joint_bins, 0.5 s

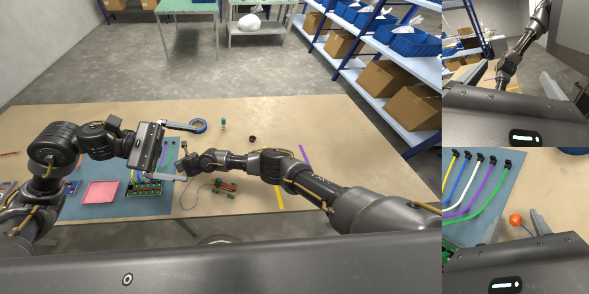R joints 51 -5 -91 68 -18 -51 -95, 555 161 19, 58 35 -73, 52 -86 1, 60. L joints 34 38 -20 138 -56 21 -124, 334 63 402, -18 -98 -7, -92 19 -35, 110. Torso joints 822. Base. Head -3 54. Camera 123 -4 707, 59 -3 -81, -6 -100 0

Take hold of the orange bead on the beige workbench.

128 126 126 122 131 132 127 46 128 128 128 128 128 128 128 255 128 128 128 128 128 128
